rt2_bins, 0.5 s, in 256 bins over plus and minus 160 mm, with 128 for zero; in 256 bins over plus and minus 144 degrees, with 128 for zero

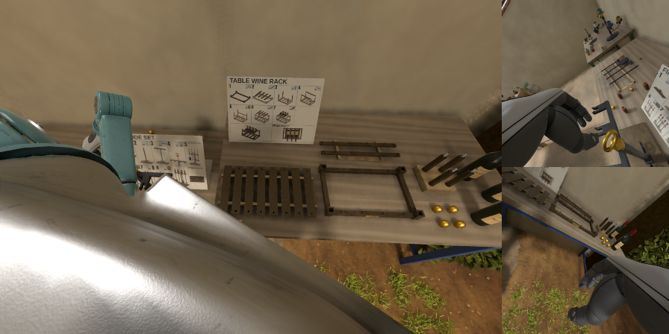R 101 -420 931, -1 0 -100, 100 -1 -1, 50, tips 15 14 125, 21 80 125, 4 79 125. L 143 597 1078, 0 0 -100, 76 -65 0, 24, tips 15 -27 124, 21 -67 126, 4 -66 126. Base. Head 33 59. Camera 73 36 1619, 44 28 -85, 54 -84 0

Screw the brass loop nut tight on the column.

0 128 128 128 128 128 128 121 128 128 128 128 128 128 128 128 128 128 128 128 128 128 128 190 128 128 128 128 128 128 128 128 128 137 121 128 128 128
